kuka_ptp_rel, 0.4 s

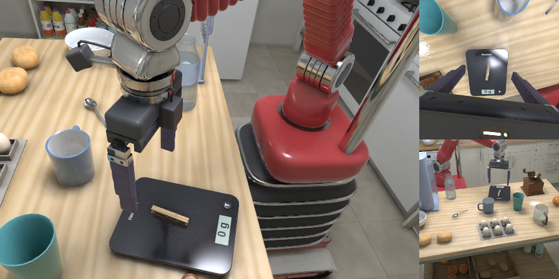R joints -39 31 68 0 82 66, 514 404 1049, 0 -1 -100, -45 -89 1, 128. Camera 504 739 1452, -17 -70 -69, -99 13 11

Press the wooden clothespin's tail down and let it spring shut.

END
